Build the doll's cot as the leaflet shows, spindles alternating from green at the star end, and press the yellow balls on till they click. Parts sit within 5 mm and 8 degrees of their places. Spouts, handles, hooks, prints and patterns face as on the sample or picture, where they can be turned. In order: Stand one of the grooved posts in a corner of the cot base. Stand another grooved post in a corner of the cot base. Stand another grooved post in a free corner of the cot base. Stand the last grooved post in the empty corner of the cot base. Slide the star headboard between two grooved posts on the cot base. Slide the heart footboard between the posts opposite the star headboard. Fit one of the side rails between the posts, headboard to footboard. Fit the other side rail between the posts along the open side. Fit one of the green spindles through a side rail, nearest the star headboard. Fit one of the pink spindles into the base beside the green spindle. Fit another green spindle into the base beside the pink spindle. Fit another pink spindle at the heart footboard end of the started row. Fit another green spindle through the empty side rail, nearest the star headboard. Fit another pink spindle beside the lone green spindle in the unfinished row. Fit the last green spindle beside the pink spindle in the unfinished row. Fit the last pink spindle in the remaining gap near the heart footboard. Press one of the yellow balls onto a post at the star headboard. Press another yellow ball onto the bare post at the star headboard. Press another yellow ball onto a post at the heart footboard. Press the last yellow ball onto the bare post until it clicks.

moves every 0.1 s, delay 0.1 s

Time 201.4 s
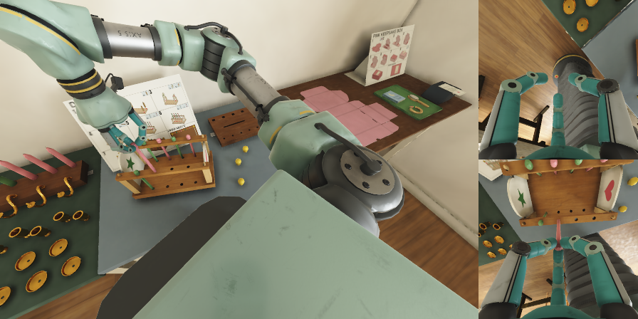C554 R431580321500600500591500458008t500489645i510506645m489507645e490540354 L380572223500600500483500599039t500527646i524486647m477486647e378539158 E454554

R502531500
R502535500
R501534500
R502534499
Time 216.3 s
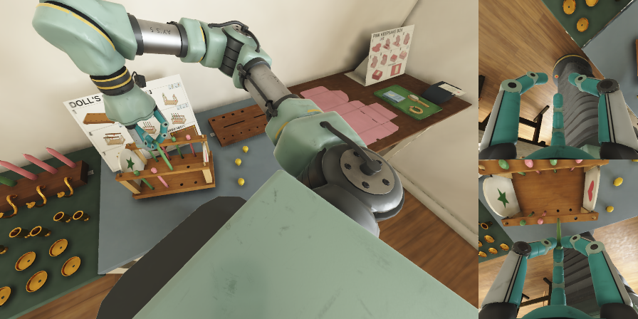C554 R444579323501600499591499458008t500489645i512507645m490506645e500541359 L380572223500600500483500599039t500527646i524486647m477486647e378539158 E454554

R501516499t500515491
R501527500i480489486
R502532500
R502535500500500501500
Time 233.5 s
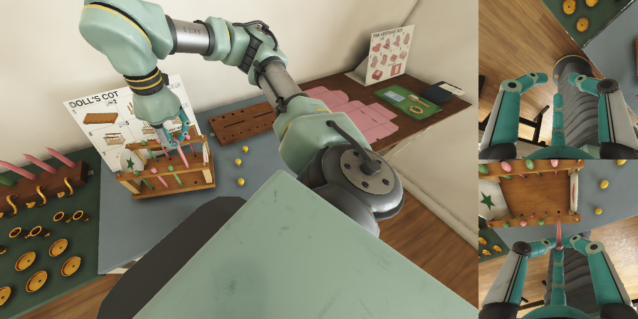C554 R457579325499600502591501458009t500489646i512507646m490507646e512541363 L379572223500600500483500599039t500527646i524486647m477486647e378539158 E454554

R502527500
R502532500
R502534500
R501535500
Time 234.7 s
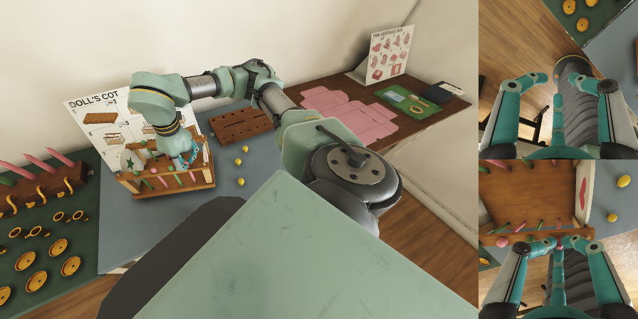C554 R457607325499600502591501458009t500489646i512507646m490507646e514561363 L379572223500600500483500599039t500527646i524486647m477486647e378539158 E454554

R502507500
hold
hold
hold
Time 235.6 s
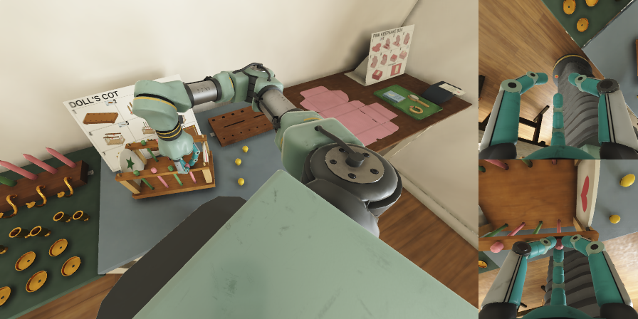C554 R457610325499600502591501458012t500488646i513508646m488507646e514563363 L379572223500600500483500599039t500527646i524486647m477486647e378539158 E454554

R502480500t500501499i499499499m501500499
R508476506499502500500t500492500i506504500m494504500
R516480514499504500500t500489501i508505501m490505501
R528491525499507500500t500489501i508505501
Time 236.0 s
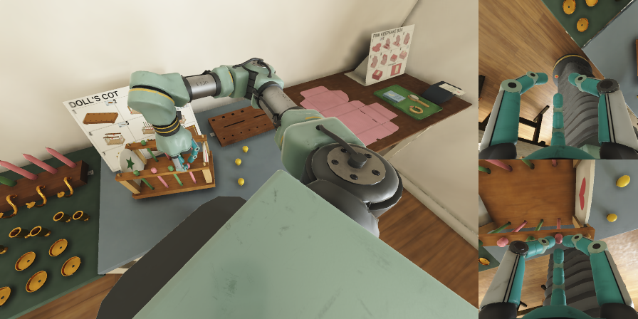C554 R458605325499600502590501457016t500485646i515508645m487509646e514560364 L379572223500600500483500599039t500527646i524486647m477486647e378539158 E454554

R537502534500510500500i505503501
R544513539500512500500
R545518541500513500500t500499500
R544522540500514500500i501500500
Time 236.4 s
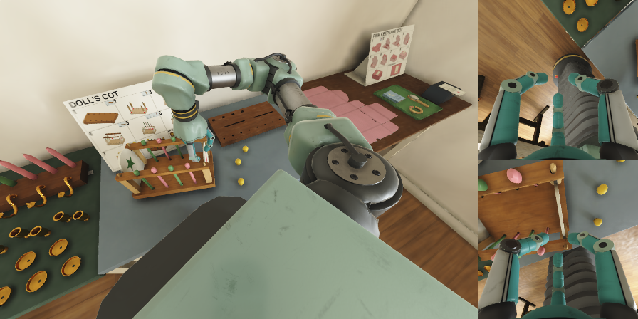C554 R469604336499600501585501448036t500474647i522513647m477513647e531559366 L379572223500600500483500599039t500527646i524486647m477486647e378539158 E454554

R543523540500514500500
R543525539500514500500
R543526539500513500500
R542527539500513500500
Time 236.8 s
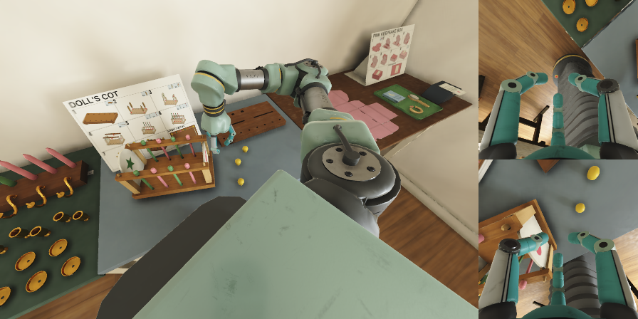C554 R484613351500600501575501434037t500473647i523513647m477513647e553562364 L379572223500600500483500599039t500527646i524486647m477486647e378539158 E454554

R541528538500513500500
R539530536500513500500
R536532533500513500500
R528530526500510500500
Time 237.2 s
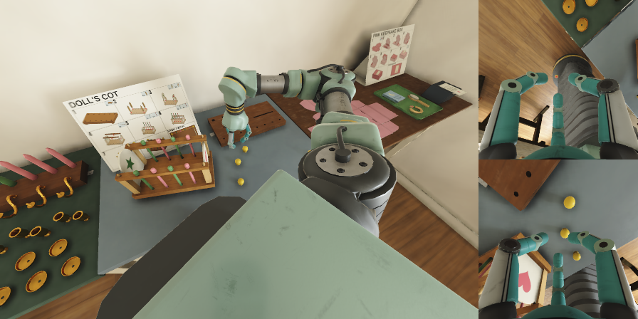C554 R499623364500600500563500422037t500473647i523513647m477513647e569563359 L379572223500600500483500599039t500527646i524486647m477486647e377539158 E454554

R520527518500507500500
R511522509
R506519504501502500500
R502511501
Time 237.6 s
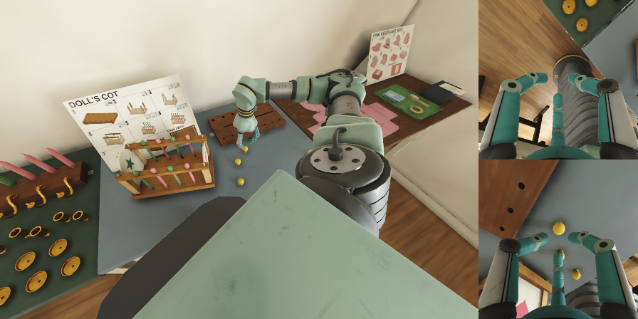C554 R507634372500600499555500416037t500473647i523513647m477513647e575565356 L379572223500600500483500599039t500527646i524486647m477486647e377539158 E454554

hold
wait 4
R500499499
R499499498
hold
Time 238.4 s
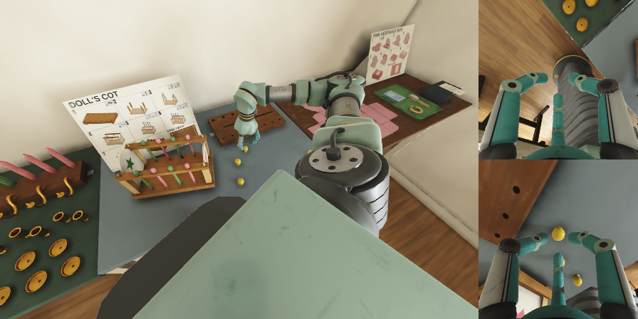C554 R508637373500600500554500416037t500473647i523513647m477513647e575566356 L379572223500600500483500599039t500527646i524486647m477486647e377539158 E454554

hold
hold
R502505500
R502511501
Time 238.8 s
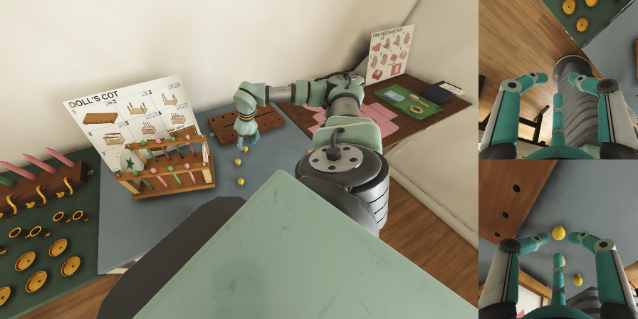C554 R507637373500600500554500416037t500473647i523513647m477513647e575566356 L379572223500600500483500599039t500527646i524486647m477486647e377539158 E454554

R502516501
R501516501
R501514500
R501511499
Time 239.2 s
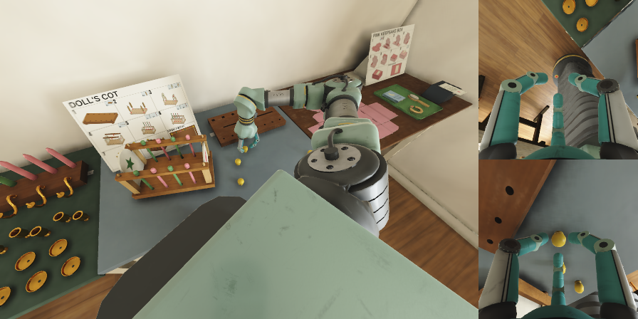C554 R507643373500600500554500416037t500473647i523513647m477513647e574568356 L379572223500600500483500599039t500527646i524486647m477486647e377539158 E454554

R501506499
hold
hold
Rt500504500i496498500m504498500
Rt500505500
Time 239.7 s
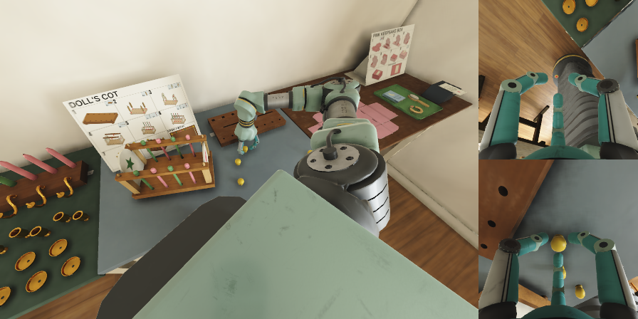C554 R508646373500600500554500416037t500473647i523513647m477513647e574569355 L379572223500600500483500599039t500527646i524486647m477486647e377539158 E454554

Rt500505500i495498500m504497500
Rt500505500i495497500m504497500
Rt500505500i496497500m504497500
Rt500505500i496497500m505498500
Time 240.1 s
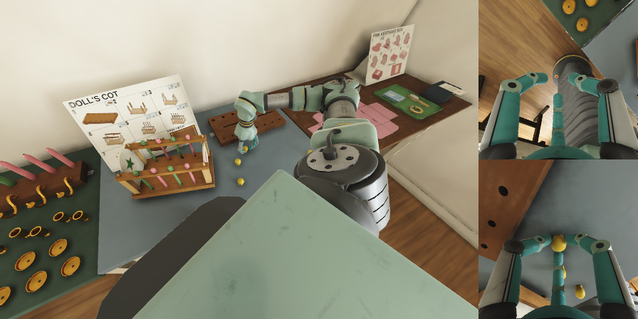C554 R508646373500600500554500416027t500479647i518511647m481511647e574569355 L379572223500600500483500599039t500527646i524486647m477486647e377539158 E454554

Rt500503500i495497500m505498500
Rt500503499i495497498m505497498
Rt500508496i489494494m510494494
Rt500513493i483491490m516490490
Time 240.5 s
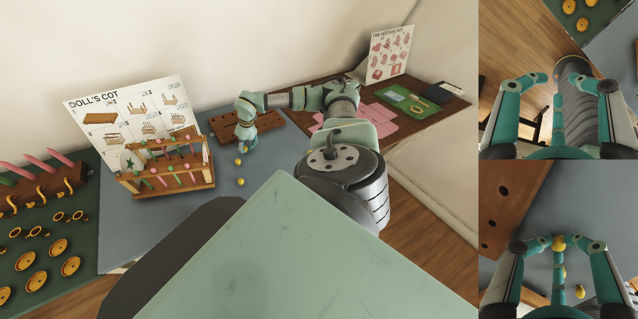C554 R508645373500600500554500416021t500482647i516509648m484510648e574569356 L379572223500600500483500599039t500527646i524486647m477486647e377539158 E454554

R500498499t500513493i483491490m516491490
R500490499
R497479500
R486467504
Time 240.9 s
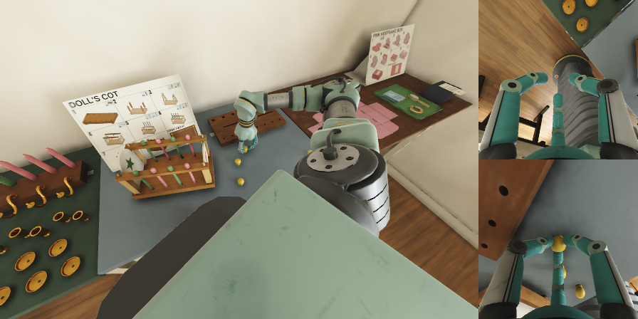C554 R507645373500600500554500416019t500483646i515509647m484509646e574569355 L379572223500600500483500599039t500527646i524486647m477486647e377539158 E454554

R472461508
R457462512
R448467515
R443474515
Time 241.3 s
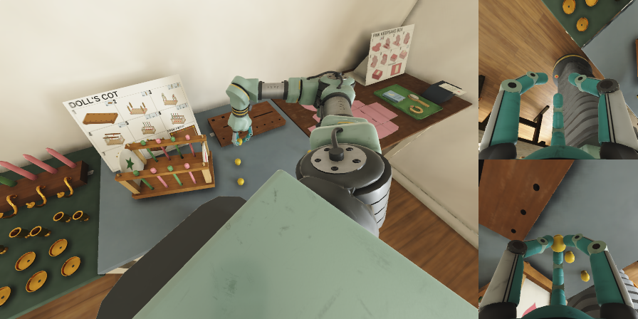C554 R499633376499600500554500416019t500483646i515509647m484509646e567567359 L379572223500600500483500599039t500527646i524486647m477486647e377539158 E454554

R440477514
R439478508
R439478502
R440478494
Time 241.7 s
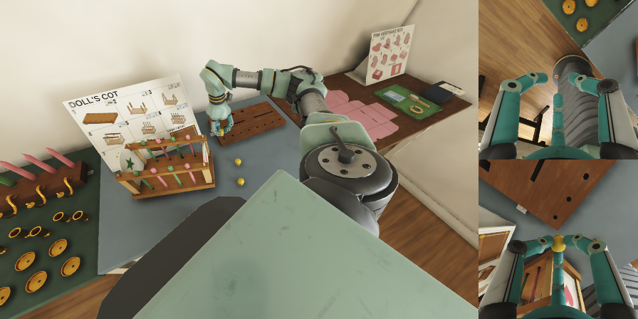C554 R478624381500600500554500416019t500483646i515509647m484509646e547566364 L379572223500600500483500599039t500527646i524486647m477486647e378539157 E454554

R440478489
R441478484
R442478480
R443478476
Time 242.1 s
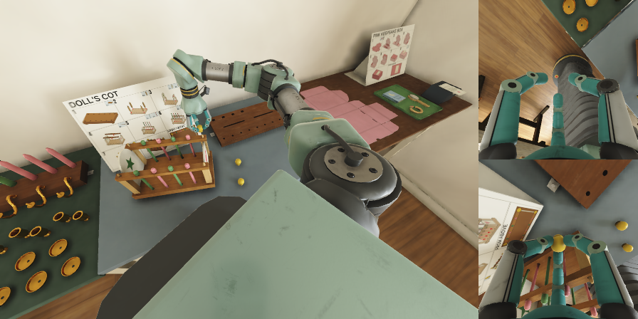C554 R456617378500600500554500416019t500483646i515509647m484509646e525563365 L379572223500600500483500599039t500527646i524486647m477486647e378539157 E454554

R444478473
R445478471
R446478470
R447479469e444487475
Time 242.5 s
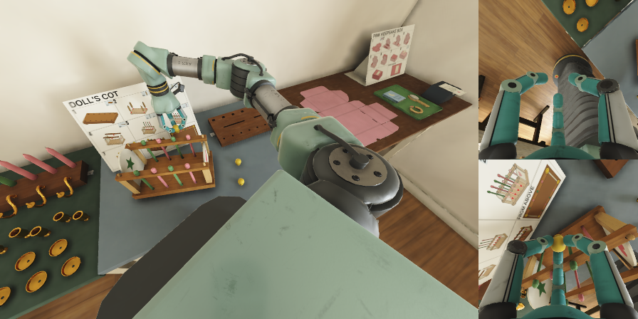C554 R435609369500600500554500416019t500483646i515509647m484509646e505558361 L380572223500600500483500599039t500527646i524486647m477486647e378539157 E454554

R448479468e442489470
R448479468e444486466
R449479469e444484461
R455483473
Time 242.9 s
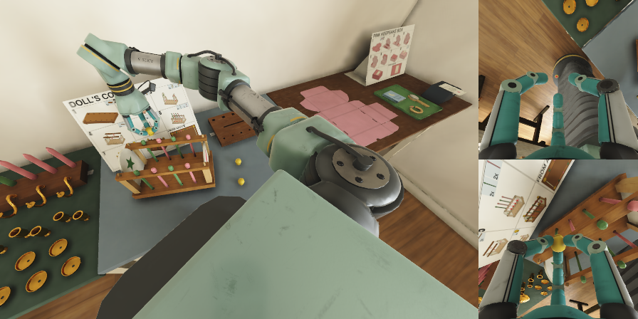C554 R415602358500600500554500416019t500483646i515509647m484509646e485553351 L380572223500600500483500599039t500527646i524486647m477486647e378539157 E454554

R463486477
R475493485
R486501491
hold
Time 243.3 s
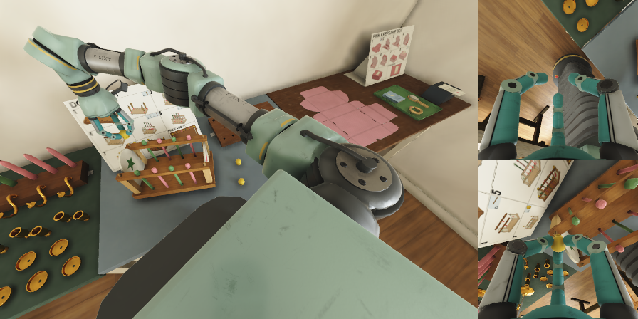C554 R400597350500600500554500416019t500483646i515509647m484509646e470548339 L380573223500600500483500598039t500527646i524486647m477486647e378539158 E454554

Ri484490490
hold
R502499499
hold
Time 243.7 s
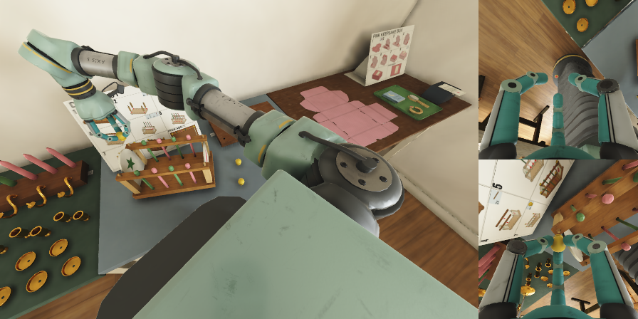C554 R399598349500600500554500416019t500483646i515509646m484509646e468548337 L380572223500600500483500599039t500527646i524486647m477486647e378539158 E454554

hold
R503499500
hold
R504500501
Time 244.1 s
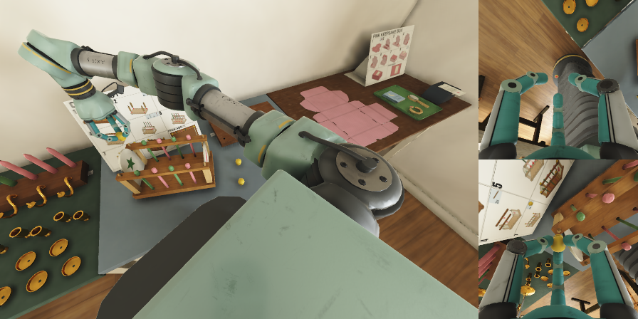C554 R398598349500600500554500416019t500483646i515508646m484509646e468548337 L380573223500600500483500599039t500527646i524486647m477486647e378539158 E454554

R503503501
R503505500
R502506500
R502505499
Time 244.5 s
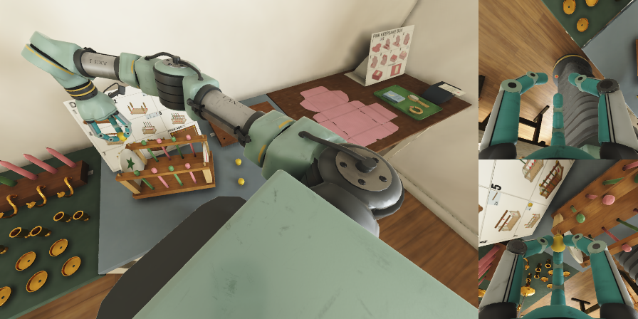C554 R399599349500600500554500416019t500483646i515508646m484509646e468549337 L380572223500600500483500599039t500527646i524486647m477486647e378539158 E454554

R502505500
R502505499
R502506500
R502506499
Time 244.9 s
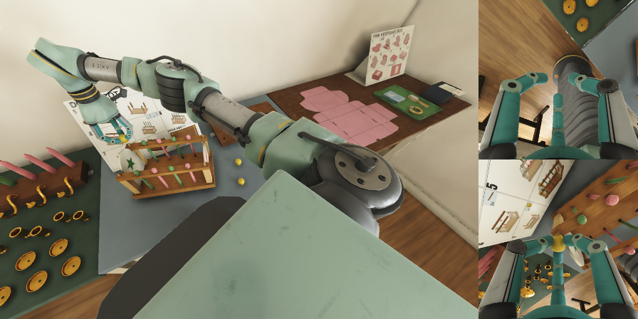C554 R399602349500600500554500416019t500483646i515508646m484509646e468550337 L380572223500600500483500599039t500527646i524486647m477486647e378539158 E454554

R503506500
R503505499
R503505500
R502505499
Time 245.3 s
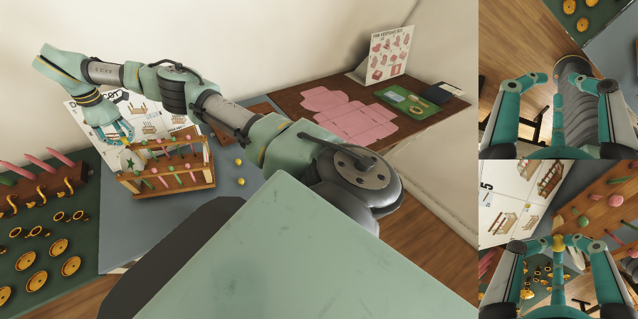C554 R399604349500600500554500416019t500483646i515508646m484509646e469552337 L380572223500600500483500599039t500527646i524486647m477486647e378539158 E454554

R502506500
R502506499m515491492
R502505499
R502503499
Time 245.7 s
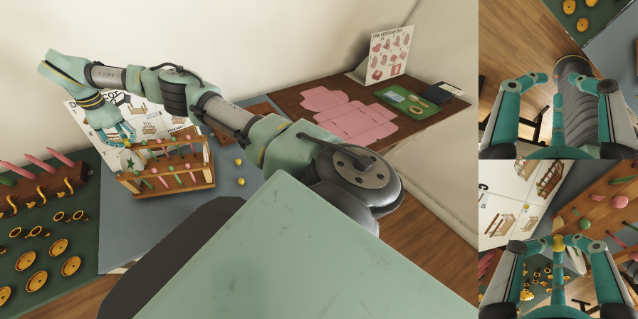C554 R399607349500600500554500416019t500483646i515508646m484509646e469554337 L380572223500600500483500599039t500527646i524486647m477486647e378539158 E454554

R502499500
hold
hold
hold
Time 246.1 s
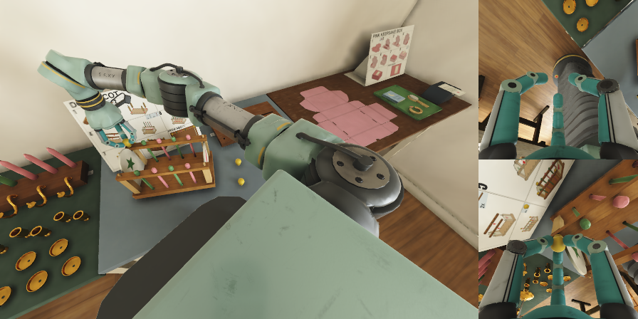C554 R399607349500600500554500416019t500483646i515508646m484508646e468554337 L380572223500600500483500598039t500527646i524486647m477486647e378539158 E454554

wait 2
Rt500519490i476486484m523486485
R502502499t500530480i464479468m536479469
R502504499t500536474i459476458m541476459
R502507499i459476458
R502509500
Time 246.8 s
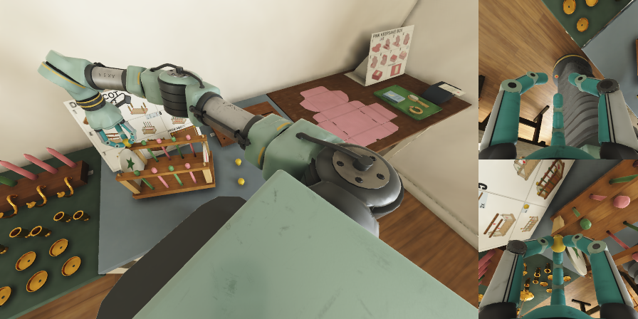C554 R398607349500600500554500416017t500484645i514508645m485508645e468554337 L380572223500600500483500599039t500527646i524486647m477486647e378539158 E454554

R502511500
R502513500
R502515500
R502517500
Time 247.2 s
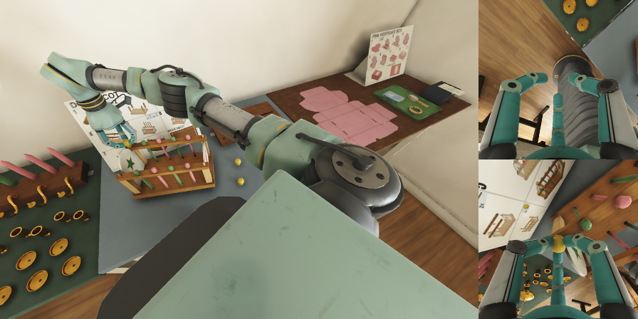C554 R398608350499600500554501416017t500484645i514509645m485508645e468554338 L379572224500600500483500599039t500527646i524486647m477486647e377539159 E454554

R502519500
R501500501500500500500
R502500500499500499500
hold
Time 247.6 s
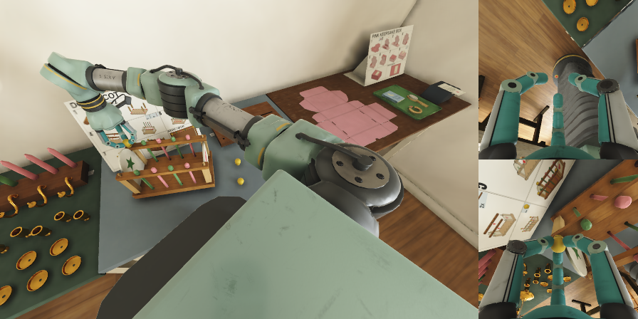C554 R398608350499600501554501416017t500484645i514508645m485508645e467554338 L379573224500600500483500599039t500527646i524486647m477486647e377539159 E454554

hold
hold
hold
R504500499
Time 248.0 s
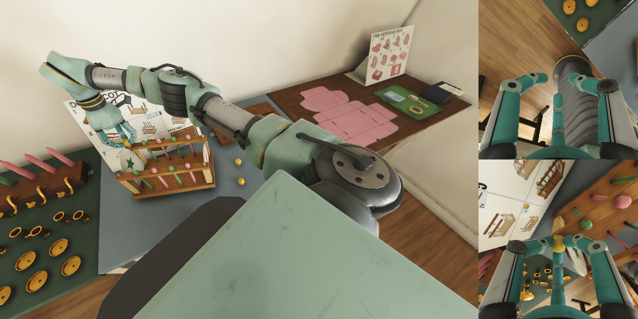C554 R398608349500600500554500416017t500484645i514508645m485508645e468554337 L380572223500600500483500599039t500527646i524486647m477486647e378539158 E454554

R504499498t500528482i467481472m534481472
R504498498t500510495i487492493m513493493
Rt500499500i501500500m499500500
Rt500498500i501501500m499501500
